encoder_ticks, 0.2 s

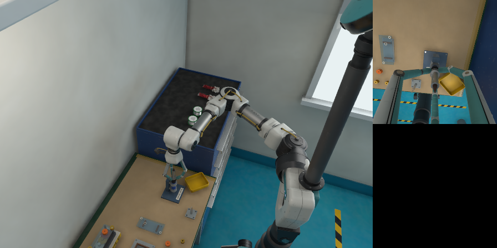R joints 100 43 -95 115 94 -88 -166, 551 -139 140, 0 0 -100, -53 -85 0, 21, tips 0 -17 199, 15 8 199, -14 9 199. Torso joints 305. Camera 357 721 1340, 12 -72 -69, -98 -20 4
3191,2538,973,3359,3117,1045,156,21,0,-17,199,15,8,199,-14,9,199,305

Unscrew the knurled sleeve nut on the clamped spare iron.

3192,2539,974,3358,3120,1044,160,6,0,-8,197,3,1,195,-1,3,195,305
